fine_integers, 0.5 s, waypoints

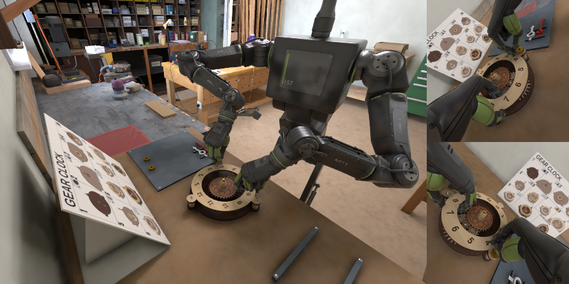R 441 -108 915, 1 3 -100, 100 8 2, 0, tips 17 47 120, 25 52 125, 6 51 123, -10 43 56, -22 41 51. L 466 46 895, 2 -1 -100, -62 78 -2, 26, tips 14 -27 124, 24 -67 125, 7 -69 125, -10 -43 56, -22 -42 51. Base. Camera 886 252 1362, -63 -55 -54, -67 75 2
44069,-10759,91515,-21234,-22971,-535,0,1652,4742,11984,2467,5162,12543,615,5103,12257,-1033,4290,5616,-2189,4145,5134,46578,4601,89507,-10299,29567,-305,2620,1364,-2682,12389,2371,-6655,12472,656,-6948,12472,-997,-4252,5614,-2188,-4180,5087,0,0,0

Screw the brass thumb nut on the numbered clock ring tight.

43990,-10805,91494,-21205,-23006,-351,3608,1365,1945,12374,2552,7169,12704,565,7073,12540,-1030,4086,6205,-2072,3910,5873,46654,4677,89481,-10410,29563,-175,1140,1865,-4282,12089,2227,-5873,12252,591,-5689,12036,-1008,-4277,5609,-2152,-4182,5077,-44,-60,-4
